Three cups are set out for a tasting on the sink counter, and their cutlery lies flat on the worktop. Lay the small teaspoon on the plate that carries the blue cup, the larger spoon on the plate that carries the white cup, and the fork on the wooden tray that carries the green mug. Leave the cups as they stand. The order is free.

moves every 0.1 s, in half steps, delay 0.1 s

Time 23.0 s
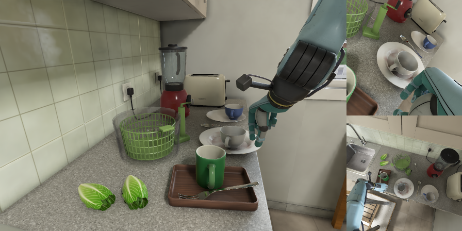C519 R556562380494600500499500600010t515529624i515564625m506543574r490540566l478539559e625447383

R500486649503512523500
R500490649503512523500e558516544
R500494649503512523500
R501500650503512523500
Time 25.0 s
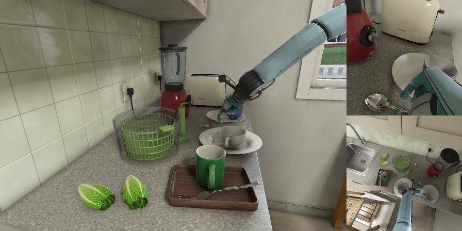C519 R551579468456589510522500598010t515529624i515564625m506543574r490540566l478539559e644477416

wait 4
R498496496
hold
hold
hold
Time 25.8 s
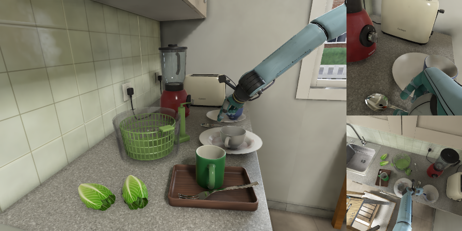C519 R551579468455589510522500598010t515529624i515564625m506543574r490540566l478539559e644477416

hold
R494504500500502500500
R490510502e492520509
R482524505500506500500
R479532508500506500500
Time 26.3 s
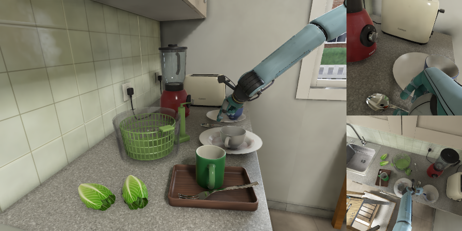C519 R550580468456589510523500597010t515529624i515564625m506543574r490540566l478539559e643478416

R479538508500506500500
R485540505
R490532502
R496524499500502500500
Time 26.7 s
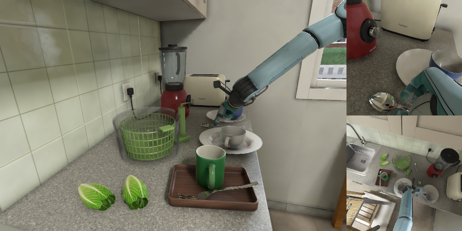C519 R547586469456589511526500597010t515529624i515564625m506543574r490540566l478539559e640484418

R500514500
hold
hold
R500498497
